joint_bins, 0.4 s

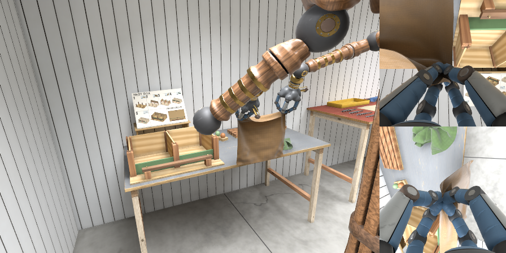R joints 46 89 -110 120 52 -70 -49, 674 -167 338, 42 -1 -91, -63 72 -30, 1, tips 0 -12 173, 11 0 172, 1 9 172, -9 -2 171. L joints 56 51 -97 127 17 -89 16, 678 140 343, 65 -1 -76, -53 72 -45, 0, tips 0 10 181, 10 2 184, -1 -10 184, -12 -2 183. Torso joints 529. Base. Camera -408 789 683, 92 -27 -30, -31 -95 -7

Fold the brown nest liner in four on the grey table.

127 120 117 124 115 132 133 0 128 128 128 128 128 128 128 128 128 128 128 128 136 122 114 123 118 139 129 0 128 128 128 128 128 128 128 128 128 128 128 128 129 128 128 128
